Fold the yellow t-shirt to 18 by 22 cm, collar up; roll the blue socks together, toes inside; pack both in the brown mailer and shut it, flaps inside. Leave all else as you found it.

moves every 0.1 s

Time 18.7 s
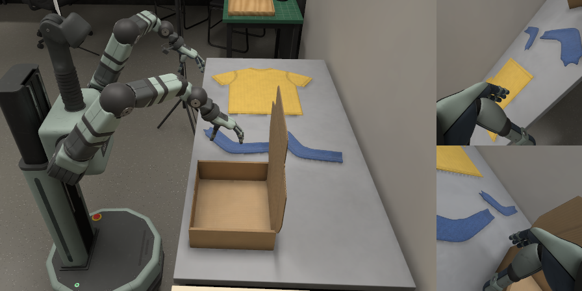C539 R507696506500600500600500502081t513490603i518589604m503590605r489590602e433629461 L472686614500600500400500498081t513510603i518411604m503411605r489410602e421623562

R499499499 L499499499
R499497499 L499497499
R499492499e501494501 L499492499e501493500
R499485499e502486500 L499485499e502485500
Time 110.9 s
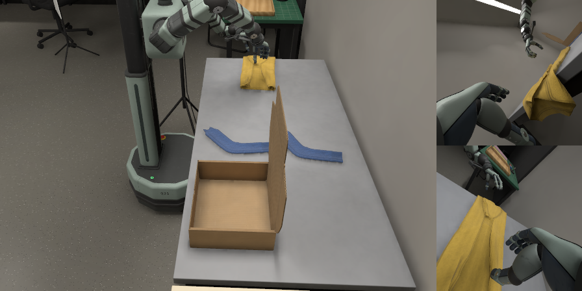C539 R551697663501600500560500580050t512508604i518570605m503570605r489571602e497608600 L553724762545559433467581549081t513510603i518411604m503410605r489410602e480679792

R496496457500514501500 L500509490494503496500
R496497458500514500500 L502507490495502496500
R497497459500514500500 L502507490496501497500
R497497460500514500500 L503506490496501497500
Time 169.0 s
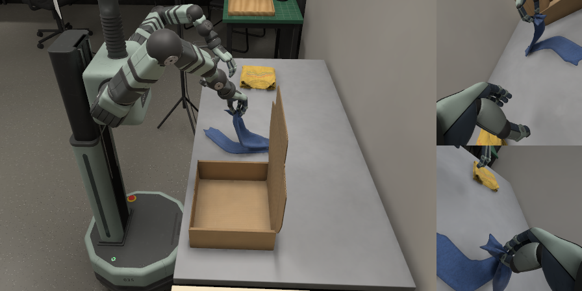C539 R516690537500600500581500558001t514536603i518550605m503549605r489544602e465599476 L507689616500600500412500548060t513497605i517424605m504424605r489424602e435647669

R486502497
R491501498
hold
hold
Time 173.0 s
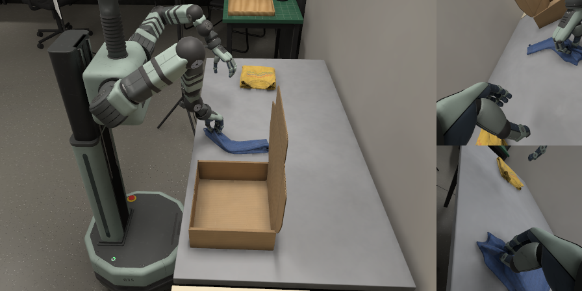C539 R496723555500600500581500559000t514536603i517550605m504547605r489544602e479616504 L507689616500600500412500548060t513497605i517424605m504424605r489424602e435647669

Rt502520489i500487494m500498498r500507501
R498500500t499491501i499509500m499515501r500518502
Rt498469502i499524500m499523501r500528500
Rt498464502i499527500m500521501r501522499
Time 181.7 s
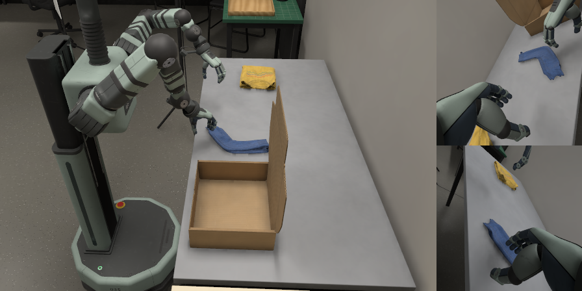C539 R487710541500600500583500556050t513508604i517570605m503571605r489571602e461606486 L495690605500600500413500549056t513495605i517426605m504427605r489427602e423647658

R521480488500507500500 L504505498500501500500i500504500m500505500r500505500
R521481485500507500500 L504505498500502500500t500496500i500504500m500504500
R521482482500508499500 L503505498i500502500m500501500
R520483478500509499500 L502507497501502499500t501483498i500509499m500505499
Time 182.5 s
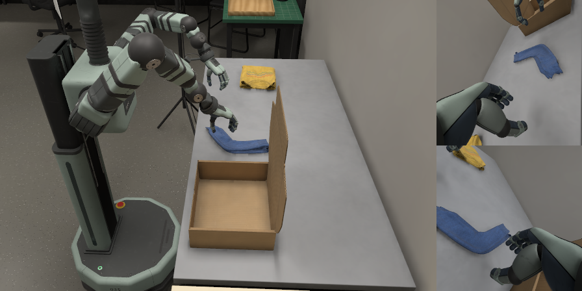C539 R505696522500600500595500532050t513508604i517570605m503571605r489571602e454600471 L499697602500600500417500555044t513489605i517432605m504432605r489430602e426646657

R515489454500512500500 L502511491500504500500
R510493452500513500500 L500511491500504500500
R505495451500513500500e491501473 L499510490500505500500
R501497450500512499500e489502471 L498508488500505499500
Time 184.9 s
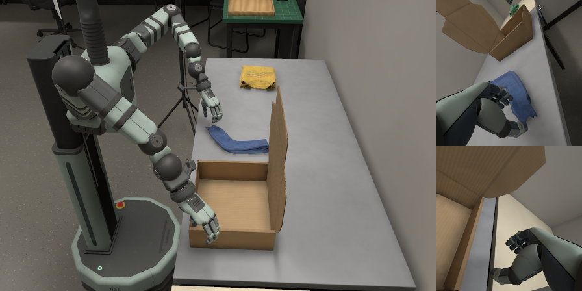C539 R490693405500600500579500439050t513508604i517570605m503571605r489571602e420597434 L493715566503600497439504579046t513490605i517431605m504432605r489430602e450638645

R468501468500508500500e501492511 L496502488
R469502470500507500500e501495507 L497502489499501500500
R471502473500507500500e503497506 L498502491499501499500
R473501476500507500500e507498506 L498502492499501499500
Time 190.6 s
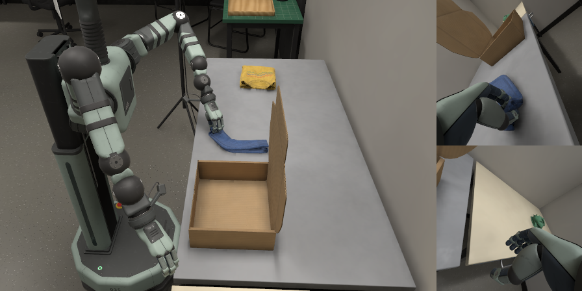C539 R467695383500600500566500425050t513508604i517570605m503571605r489571602e423594439 L496725559504600493449508585003t513467602i517451604m504450604r489451602e459643639

Lt501491497i500506498m500503500
L500502499t501490497r500502500
L500502499r500502500
L500501499t501489496i499507498m500502499
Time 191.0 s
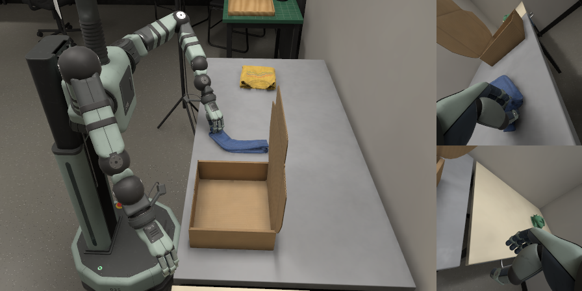C539 R467695383500600500566500425050t513508604i517570605m503571605r489571602e423594439 L497725558504600493449508585003t513467603i518451604m504452604r489453602e459643639

L500501499r500501500
Lr500501500
Lm500502500
hold
hold
Lm500503499r500501500
Li500508497
Lt501488495
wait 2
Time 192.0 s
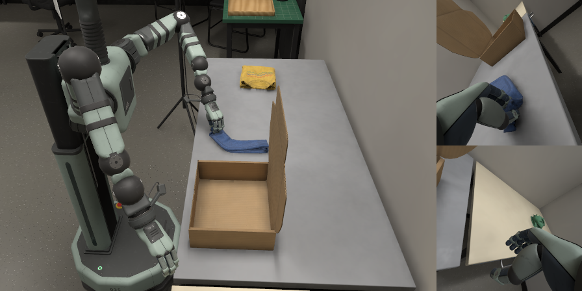C539 R467695383500600500566501425050t513508604i517570605m503571605r489571602e423594439 L497725558504600493449508585002t513467603i517451604m504452604r489455602e460643638

L499500499503501501500
L500497499505501503500
L501496498507500504500
L501495497508500505500t501488496
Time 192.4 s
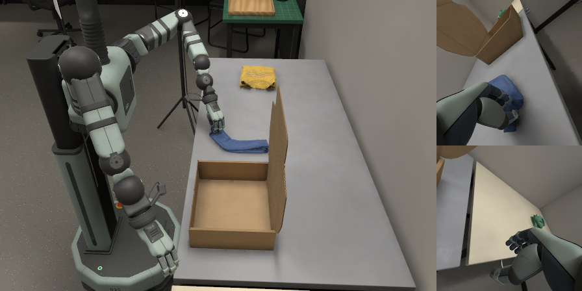C539 R467695383500600500566501425050t513508604i517570605m503571605r489571602e423594439 L497724557499600501449498586002t513467603i517451604m504452604r489455602e463639635

L501494497509500505500
L501494497510500506500
L502495497511500506500
L503495496511500506500i500509497r500501500
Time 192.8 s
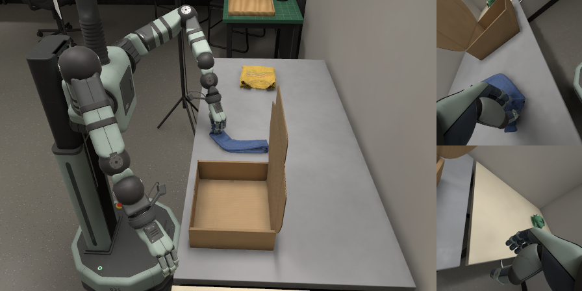C539 R467695383500600500566500425050t513508604i517570605m503571605r489571602e423594439 L498722556490598517450481584002t513467603i517451604m504452604r489455602e468632624

L502495496512500507500
L502496496512500507500t501487495m500504499
L502497496512501507500
L502498496512501507500
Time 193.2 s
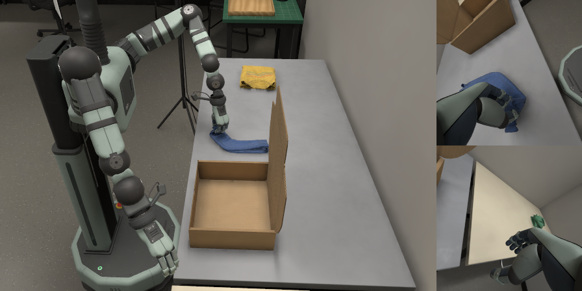C539 R467695383500600500566501425050t513508604i517570605m503571605r489571602e423594439 L499721554480592534453460579002t513467603i518452605m504453605r489456602e474627611

L503498496512500507500
L503499496512500507500
L502501496512500507500
L501501497511500507500
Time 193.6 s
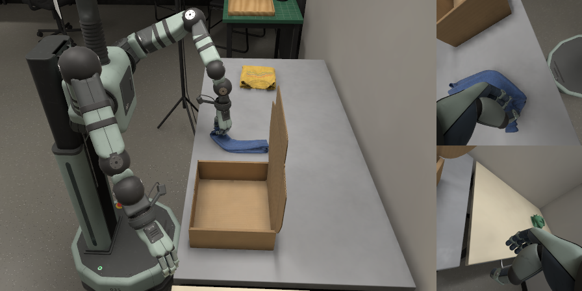C539 R467695383500600500566501425050t513508604i517570605m503571605r489571602e423594439 L500720553470581550458442570002t513467603i518452605m504453605r489456602e477625595

L502501497510500506500
L502501498510501505500
L501501498510501505500
L501502498509500505500
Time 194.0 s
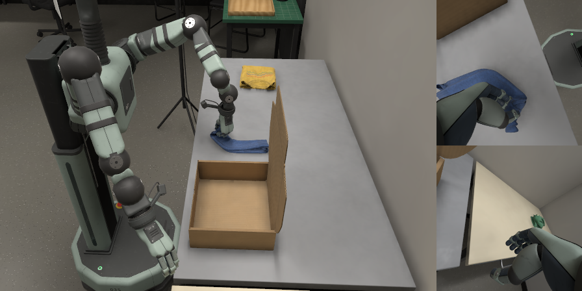C539 R467695383500600500566501425050t513508604i517570605m503571605r489571602e423594439 L500720552465571560464430562002t513467603i518452605m504453605r489456602e478627581

L501502498507500504500
L500501499506500503500
L500501500
L499500500501500501500
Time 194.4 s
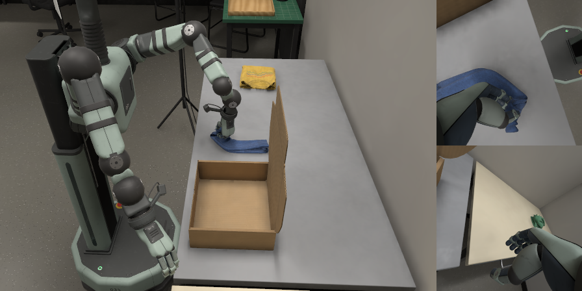C539 R467695383500600501566501425050t513508604i517570605m503571605r489571602e422594439 L501721551461564566467423555002t513467603i518452604m504453605r489456602e478629573

hold
hold
L501501500
L503501498499500499500t501491496i500506498m500502499r500499500
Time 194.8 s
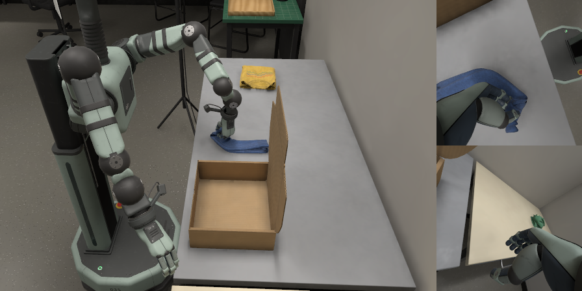C539 R467695383500600500566501425050t513508604i517570605m503571605r489571602e422594439 L501721551461564566467423555002t513467603i518452604m504453605r489456602e478629573

L502500498497500498500t500501500i500499500m500496500r500493500
L501499498494500497500t499504501i500498501m500497501
L501499498491500495500t499508501i500493501m500493501r500492500
L501499498489500493500t499506501i500496501m500497501r500496500e502499529
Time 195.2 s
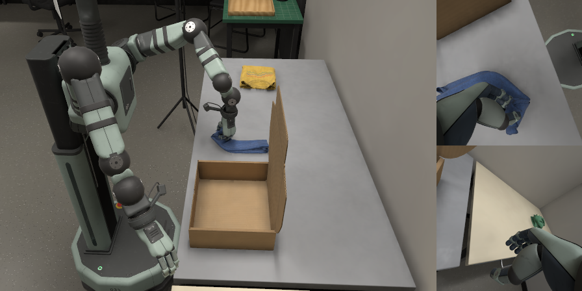C539 R467695383500600501566501425050t513508604i517570605m503571605r489571602e422594439 L503722549465572559463431562012t512472604i518448605m503448605r489448602e479628578

L501499497486500492500t500507500i500495500m500495500r500495500
L502500496485500491500t500501500i499500500m500500499r500499500
L502500495484500490500t500503500i500497500m500497500r500496500
L502500494484499490500t500501500i500499500m500499500r500498500
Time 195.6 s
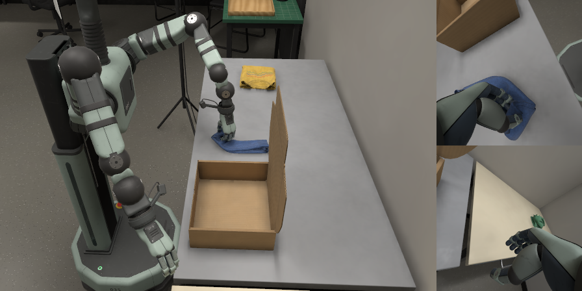C539 R467695383500600501566501425050t513508604i517570605m503571605r489571602e422594439 L504722546476588541455453576019t512476604i518445606m503445605r489445602e479628593

L503499494484499491500t500504500i500496500m500495500r500495500
L503499494484500491500t500501500i500499500m500499500r500499500
L504499493484500491500t500504500i500496500m500496500r500496500
L504499493484500491500t500501500i500499500m500499500r500499500
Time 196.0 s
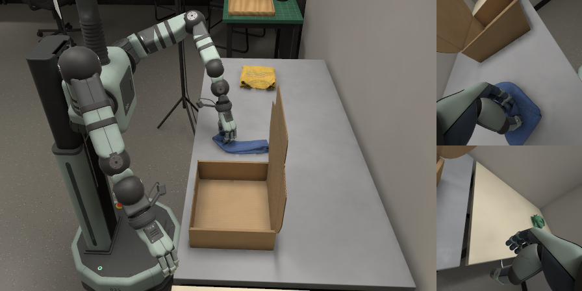C539 R467695383500600501566501425050t513508604i517570605m503571605r489571602e422594439 L506722543487597521451475583023t512479604i518443606m503443605r489442602e477631606

L505497493484500490500t500504500i500496500m500496500r500496500
L505496493484500490500t500501500i500499500m500499500r500499500
L505496493485500491500t500504500i500496500m500496500r500496500
L504496493486500492500t501501500i500499500m500499500r500499500
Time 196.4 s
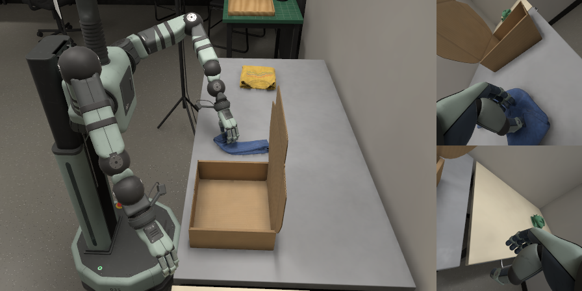C539 R467695383500600501566501425050t513508604i517570605m503571605r489571602e422594439 L509721538501600498449502586029t512481604i518440606m503440605r489439602e474637617

L504496492488500493500t501504500i500496500m500496500r500496500
L504495492491500495500t500501500i500499500m500499500r500499500
L504492494495500497500t500504500i500496500m500496500r500496500
L502489495t500501500i500499500m500499500r500499500e500499500
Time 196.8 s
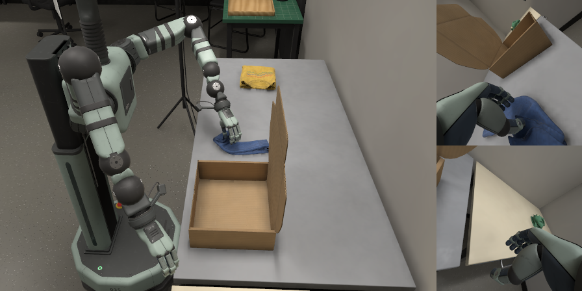C539 R467695383500600501566501425050t513508604i517570605m503571605r489571602e422594439 L512718535509598485450518585035t513484604i518437606m503437605r489436602e473641621

L499483500501500501500t500504500i500496500m500496500r500496500e498491500
L496480506503500502500t500501500i500499500m500499500r500499500e495485502
L491483514504500502500t500505500i500496500m500496500r500496500e491484508
L485490521504500503500t500507500i500494500m500494500r500494500e488489514
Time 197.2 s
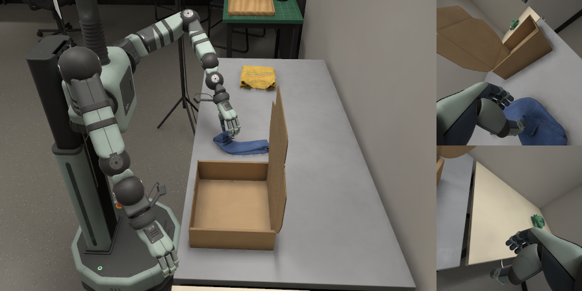C539 R467695383500600501566501425050t513508604i517570605m503571605r489571602e422594439 L509711538507599489450513585042t512488604i518433606m503433605r489432602e471636623

L484495525503500502500t500510500i500491500m500491500r500491500
L485499523502500501500t500511500i500489500m500489500r500489500
L490500514t500510500i500491500m500491500r500491500
L496500505501500501500m500494500
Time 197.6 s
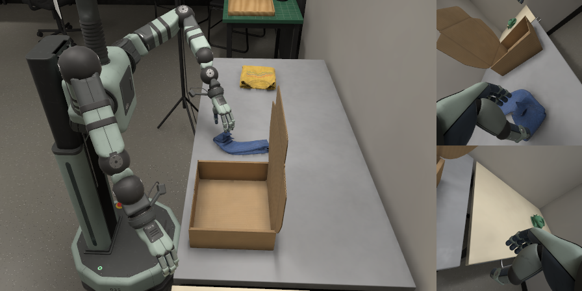C539 R467694383500600500566500425050t513508604i517570605m503571605r489571602e423594439 L504710546505600492449510586064t512499605i518422606m503422605r489422602e465634630

hold
hold
L498503502498500499500t500498500m500501500r500501500
L497506504497500498500m500501500r500503500
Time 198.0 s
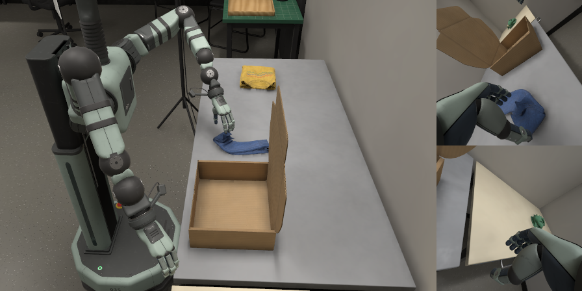C539 R467695383500600501566501425050t513508604i517570605m503571605r489571602e423594439 L504712546505599491449511586069t512501605i518420606m503420605r489420602e465635630

L496508505497499497500t500492501i500503500m500502500
L496508504496499497500t500498500i500501500m500503500
L496508504496500498500t500497500i500503500m500505500r500503500
L497508503497500498500t500498500i500503500m500505500r500504500
